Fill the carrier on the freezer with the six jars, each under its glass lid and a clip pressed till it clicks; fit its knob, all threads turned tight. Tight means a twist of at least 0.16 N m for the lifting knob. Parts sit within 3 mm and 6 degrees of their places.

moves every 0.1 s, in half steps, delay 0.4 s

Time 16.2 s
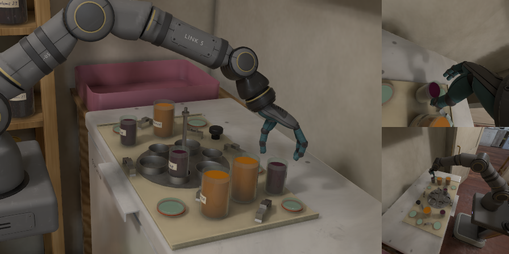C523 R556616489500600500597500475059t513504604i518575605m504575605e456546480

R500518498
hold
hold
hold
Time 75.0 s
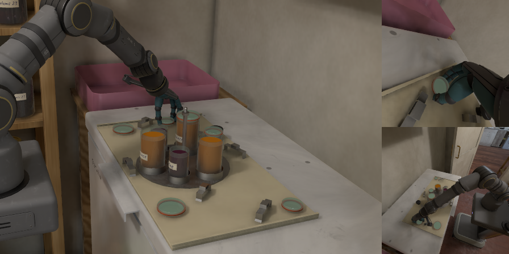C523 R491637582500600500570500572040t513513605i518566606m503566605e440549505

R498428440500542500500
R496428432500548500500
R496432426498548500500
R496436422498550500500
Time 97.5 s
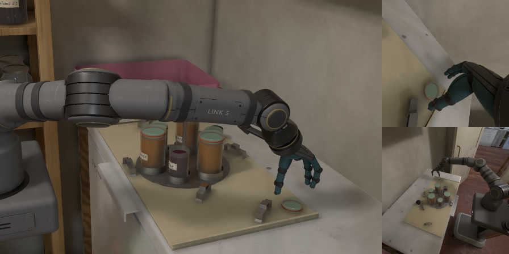C523 R562627472500600500587500549073t513497605i518582605m503582605e466570435

R500514500t500503500i500497500m500497500
R502528500500502500500t500505500i500495500m500495500
R502542500i500495500
R502544500t500504500i500496500m500495500
R500536500t500504500i500497500m500498500
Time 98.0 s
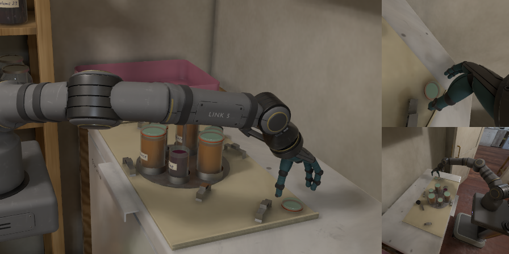C523 R563628472500600500587500549073t513497605i518582605m503582605e467571436

R500526500t500502500m500498500
R500514500t500505500i500497500m500498500
Rt499500500i501500500m500499500
Ri500501500
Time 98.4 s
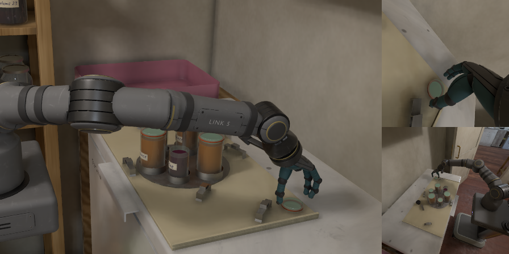C523 R563634472500600500588500548063t513502605i518577605m503577605e467573436

Rt500498500
hold
hold
Rt500505500i500494500m500494500
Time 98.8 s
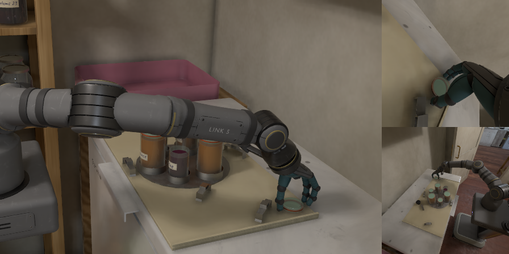C523 R563637472500600500588500548057t513505605i518574605m503575605e468575436

Rt500511500i500489500m500489500
Rt500511500i500488500m500488500
Rt500511500i500488500m500489500
Rt500497500i501500500m500494500
Rt500503499i500498499m500500499
Rt501511499i500495499m500499499
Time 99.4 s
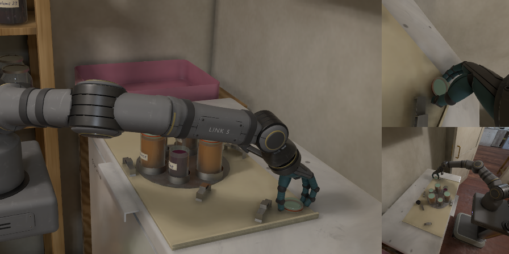C523 R563637472500600500588500548046t513510605i518568605m503568605e468575436

Rt501519497i499490498m500497498
R498492500
R498478500500502500500t501517497i499488498m501493499
R492458504500508500500
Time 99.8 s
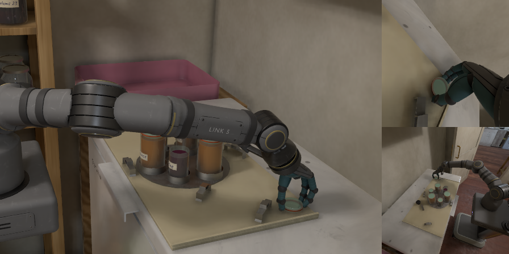C523 R563637472500600500588500548042t513510605i518565605m503563606e468575436

R480436510500516500500
R458418520500524500500
R436410528500530500500
R416412535500536500500
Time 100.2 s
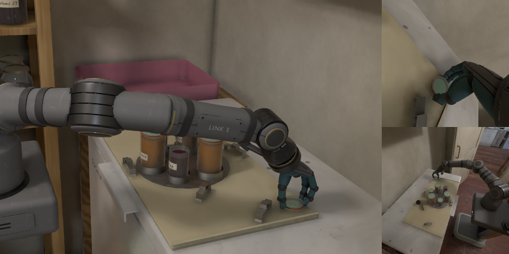C523 R563635472500600500588500547039t513513604i518565605m503564605e467574436

R402422539500538502500
R394432543500538502500
R388440545500538502500
R384450549500538502500
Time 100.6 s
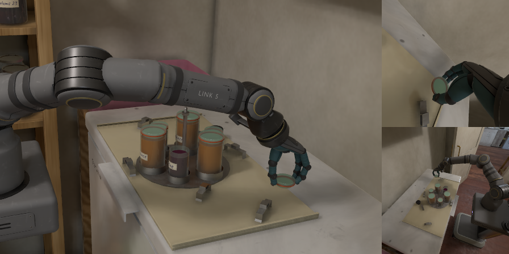C523 R556622476501600500594499535039t513513605i518565605m504563606e463561435

R380460551500538502500
R378472553500538502500
R376484555500538502500
R380496553500536502500
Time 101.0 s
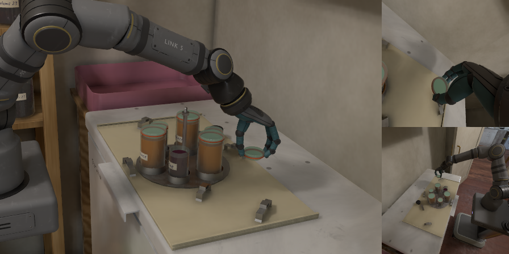C523 R539611483501600500599499514039t513513605i518565605m504563606e449540440

R384506551500534502500
R404516543500528500500
R428526534500520500500
R458530520
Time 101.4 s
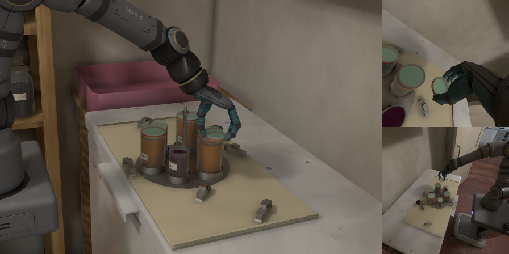C523 R518607491500600500600500492039t513513605i518565605m504563606e433526453

R482528508500506502500
R498522500
R504516496
R504510496
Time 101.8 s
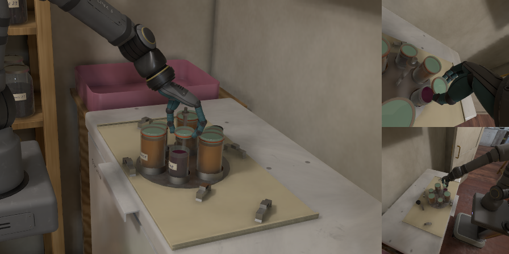C523 R503610498501600500597499477039t513513605i518565605m504563606e422522462

hold
hold
hold
R500510500
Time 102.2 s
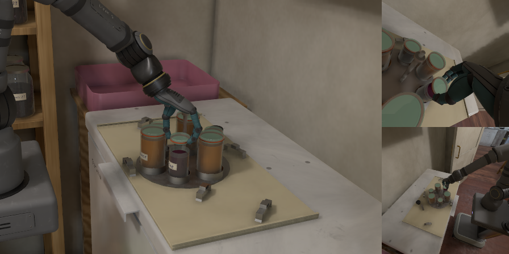C523 R502613498500600500597500475039t513513605i518565605m504563606e424523461

R498520500e512502502
R498526500
R498526500
R500522498
R500518498
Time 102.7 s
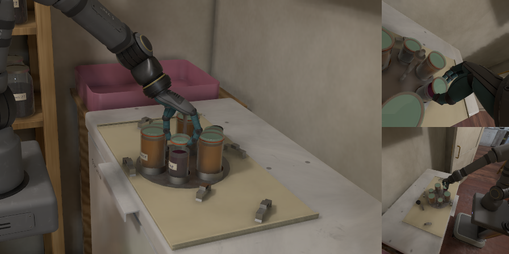C523 R502614498500600500597500475039t513513605i518565605m504563606e425523461

hold
hold
hold
hold
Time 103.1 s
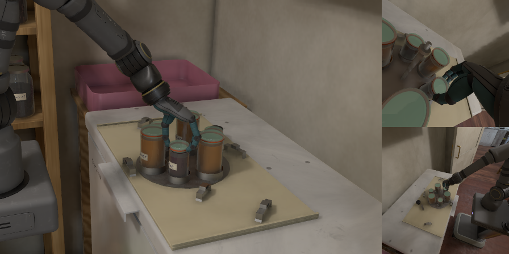C523 R501618498500600500597500475039t513513605i518565605m504563606e428524461

Rt500509499i500494499m500497499
Rt500499500i500499500m500499500
R500500500i500501500m500501500
R502498500t500498500i500502500m500502500
Rt500499500i500502500m500503500
R502494498t500498500i500503500m500503500
R500484498t500493500i500508500m500510500
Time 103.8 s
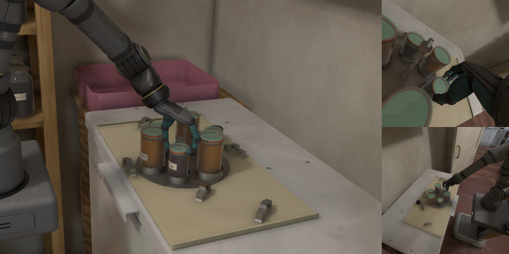C523 R501619498500600500597500475041t513511605i518565605m503564605e429524460

R500470500t500493500
R502452510502500500500t500495500
R506440522504502498500
R510436550508502498500
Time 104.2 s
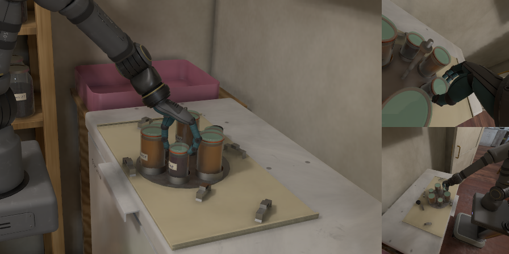C523 R501619498500600500597500475046t513509605i518568605m503567605e429524460

R513442580514504496500
R517452606516506496500
R519464620518508496500
R521480626518508496500
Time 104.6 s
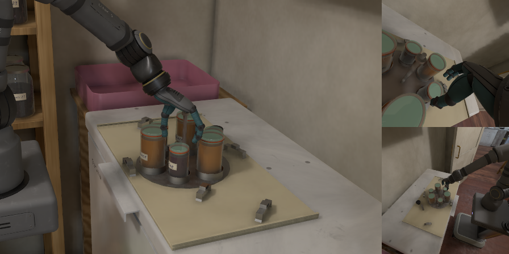C523 R502611500501600501597500475059t513503605i518575605m503575605e424523462

R521494630518506494500e604550521
R521510630518506494500e610564531
R521522628518506492500e610578539
R521536626520508492500e602590551
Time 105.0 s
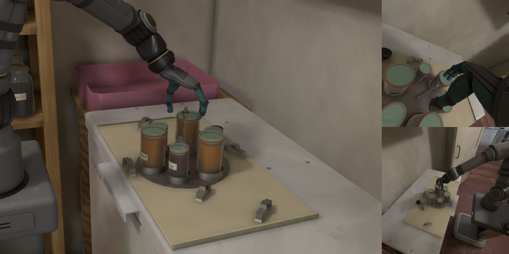C523 R504603517503599510596500471059t513503605i518575605m503575605e430524461

R517548622520508492500e588596561
R513564610518506492500e580606559
R509574596518506492500e580630547
R506576566514504494500e570628526
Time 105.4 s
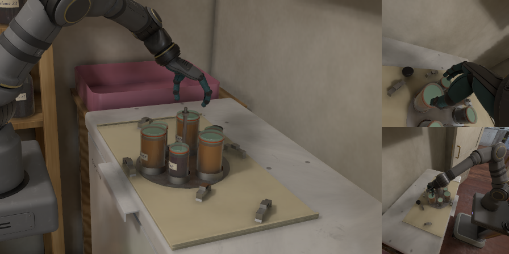C523 R508605539506598519595500468059t513503605i518575605m503575605e448534466

R506570538512504496500e552610512
R506552514e528566502
R506536502e514536498
R504522498
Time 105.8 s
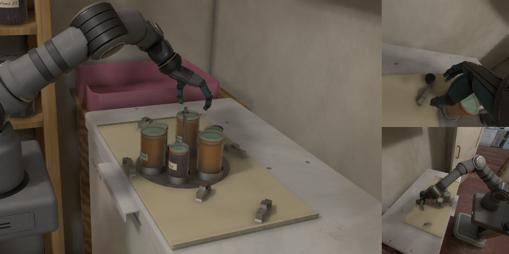C523 R510615558511595528593500464059t513503605i518575605m503575605e462551475

R504512496
R502506496
hold
hold
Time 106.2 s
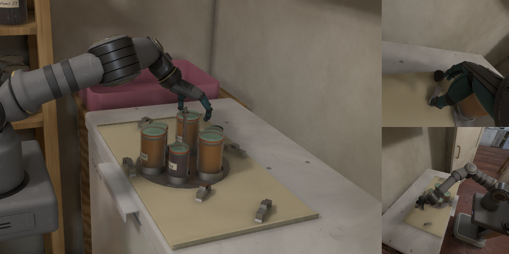C523 R511624561512594532593500463059t513503605i518575605m503575605e469566477

hold
hold
hold
hold
R500498498
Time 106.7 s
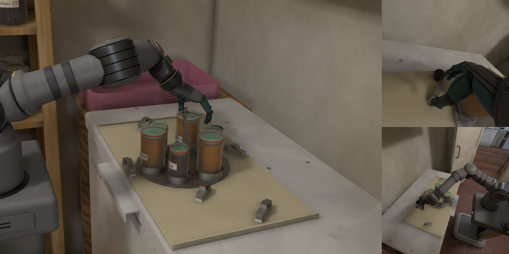C523 R511625560512594532593500463059t513503605i518575605m503575605e469567477

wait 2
Ri500501500m500499500
Rt500497500i499505500m500489497
Rt500492500i497510500m501471484
Rt500488499i496512499m501465469
Rt500489499i496509499m502472465
Rm501487474
R500500498
Rm500499494
Rm500500496
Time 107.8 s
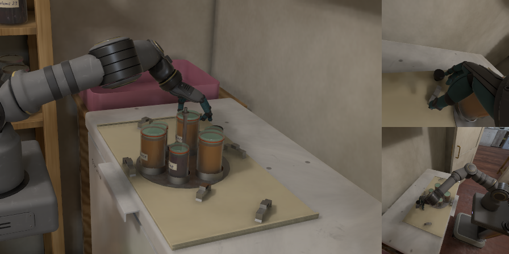C523 R511625560512594532593500463058t513496605i515584605m504549591e469566476

hold
hold
hold
hold
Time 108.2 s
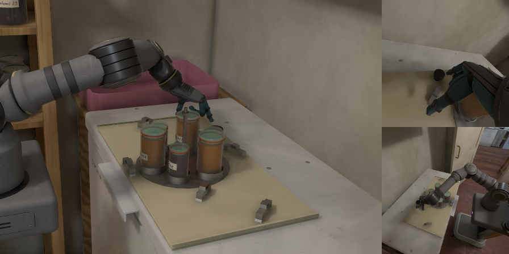C523 R511625560512594532593500463059t513490603i513587604m505536565e469566476

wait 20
R500502498t500504501i500499500
R500506498t500511501i500493501
R500512498t500516501i500488501
R500516498i500490500
R500520498t500511500
R500522498t500512500i500494499
R500524500t500512500i500491499
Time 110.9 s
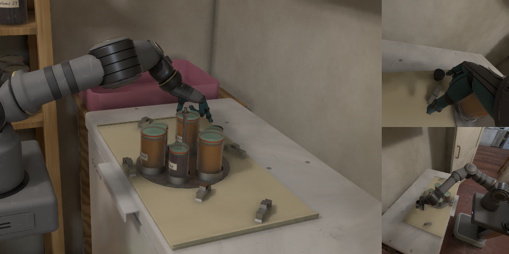C523 R511625560512594532593500463054t513493604i513583606m505536563e469567476

R500522500t500505500i500490500
R500520500t500502500i500496500e504518500
R500518498t500502500i500495500e504516500
R502514498m500500499e504516498
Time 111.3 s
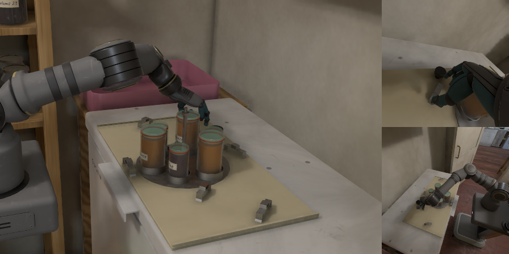C523 R511629560512594532593500463033t513509605i513573606m505536563e469568477

R502508498t500501500i500498500e504512500
Rt500503499i500496499e502506500
Rt500507499i500493499m500500499
Rt500508499i500492499m500500497
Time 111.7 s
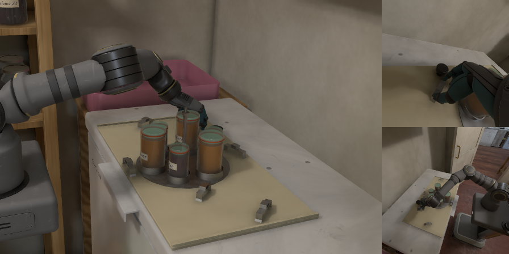C523 R511632560512594532593500463023t513515605i513564606m505536563e470570477

hold
Rt500502500i500499500m500500497
Rt500501500i500501500m500500497
hold
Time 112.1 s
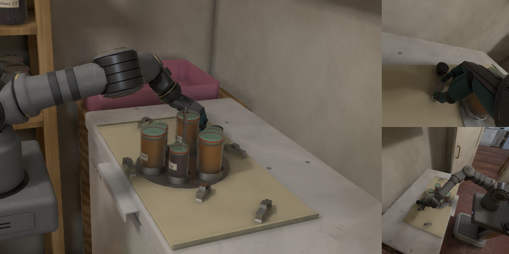C523 R511633560512594532593500463019t513517604i513560605m505536562e470571477

Ri500499500m500501498
R500498500t500505499i500496499
Ri500496500
hold
hold
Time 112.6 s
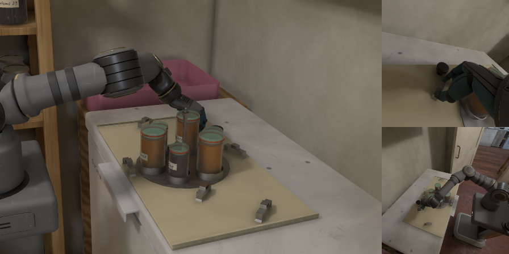C523 R511633560513594532593500463015t513520604i513557605m505536557e470571477

Rt501505499
Ri501496499
hold
hold
hold
